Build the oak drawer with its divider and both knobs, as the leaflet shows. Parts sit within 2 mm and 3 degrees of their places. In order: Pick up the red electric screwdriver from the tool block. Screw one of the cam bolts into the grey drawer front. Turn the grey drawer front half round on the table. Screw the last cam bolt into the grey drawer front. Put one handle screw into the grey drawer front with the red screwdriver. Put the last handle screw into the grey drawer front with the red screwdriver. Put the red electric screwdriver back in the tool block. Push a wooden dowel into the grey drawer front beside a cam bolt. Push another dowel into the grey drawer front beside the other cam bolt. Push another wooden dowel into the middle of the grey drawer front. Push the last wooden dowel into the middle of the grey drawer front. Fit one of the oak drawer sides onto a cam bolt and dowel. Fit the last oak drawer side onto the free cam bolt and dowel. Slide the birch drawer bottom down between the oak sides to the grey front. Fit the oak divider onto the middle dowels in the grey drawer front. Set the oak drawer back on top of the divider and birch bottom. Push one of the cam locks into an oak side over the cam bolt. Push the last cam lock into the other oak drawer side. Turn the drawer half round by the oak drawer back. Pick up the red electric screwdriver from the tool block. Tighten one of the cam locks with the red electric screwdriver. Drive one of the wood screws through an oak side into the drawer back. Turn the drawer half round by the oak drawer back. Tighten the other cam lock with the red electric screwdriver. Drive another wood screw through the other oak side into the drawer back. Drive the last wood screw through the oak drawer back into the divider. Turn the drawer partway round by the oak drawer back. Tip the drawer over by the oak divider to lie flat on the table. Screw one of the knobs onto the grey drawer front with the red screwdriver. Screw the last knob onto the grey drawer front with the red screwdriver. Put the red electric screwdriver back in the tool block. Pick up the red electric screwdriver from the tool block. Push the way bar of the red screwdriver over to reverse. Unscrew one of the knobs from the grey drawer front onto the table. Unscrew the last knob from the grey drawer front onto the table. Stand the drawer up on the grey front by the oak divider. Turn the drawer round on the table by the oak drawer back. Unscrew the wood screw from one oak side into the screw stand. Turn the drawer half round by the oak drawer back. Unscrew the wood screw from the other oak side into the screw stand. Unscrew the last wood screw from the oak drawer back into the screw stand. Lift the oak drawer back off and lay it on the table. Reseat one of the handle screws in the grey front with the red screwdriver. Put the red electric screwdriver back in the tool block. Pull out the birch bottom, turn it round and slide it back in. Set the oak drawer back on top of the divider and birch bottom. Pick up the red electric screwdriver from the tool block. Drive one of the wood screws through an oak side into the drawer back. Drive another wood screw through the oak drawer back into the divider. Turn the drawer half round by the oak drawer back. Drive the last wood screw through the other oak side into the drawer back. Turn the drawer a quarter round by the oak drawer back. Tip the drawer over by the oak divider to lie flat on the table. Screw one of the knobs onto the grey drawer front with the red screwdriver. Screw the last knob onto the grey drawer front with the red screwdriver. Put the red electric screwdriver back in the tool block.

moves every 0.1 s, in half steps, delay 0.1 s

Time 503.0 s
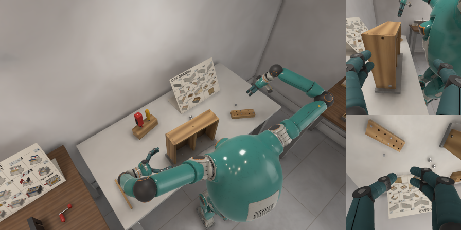C554 R624774498468593517425486435024t500479646i512521647m488520647e701736446 L478788385582514555556500417113t500566646i512434647m488436646e467720319

L520408513515522506500t500497501i500504501m500504501e524486485
L530428519525534508500t500499500i500501500m500501500e499504496
L540440524530544511500t500500499i500500499m500498500e480518506
L545448527534548514500t500501499i500499499
